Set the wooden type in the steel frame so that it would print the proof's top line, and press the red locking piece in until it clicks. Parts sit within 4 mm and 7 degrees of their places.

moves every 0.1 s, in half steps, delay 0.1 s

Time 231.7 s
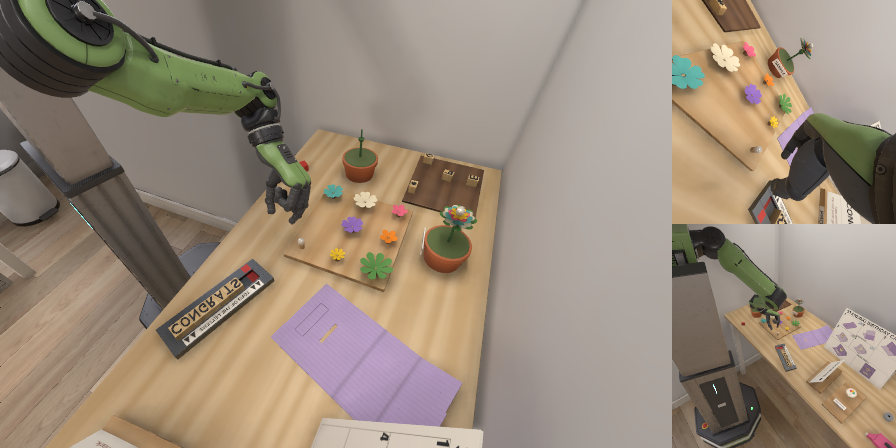C548 R475616368472589463591511459019t514523624i515571626m506543574r490540566e435529342

B500500570
B500500566
B500500557
B500500547
B500500535
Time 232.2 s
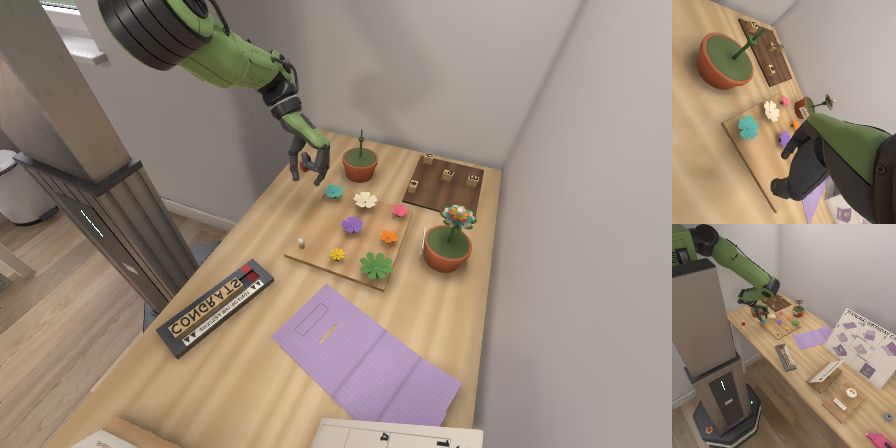C548 R484616393482589458598511481019t514523624i515571626m506543574r490540566e451529358

B500500524
B500500511
R499500497
hold
hold
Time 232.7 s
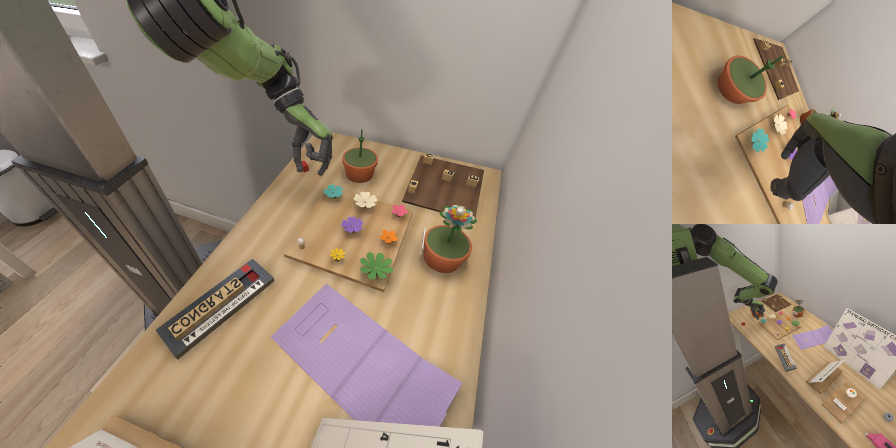C548 R485616398484589457598511485019t514523624i515571626m506543574r490540566e454529362

hold
hold
R517506500503494499500
R536510500505486498500
R551514499507480498500
R562516499509474499500
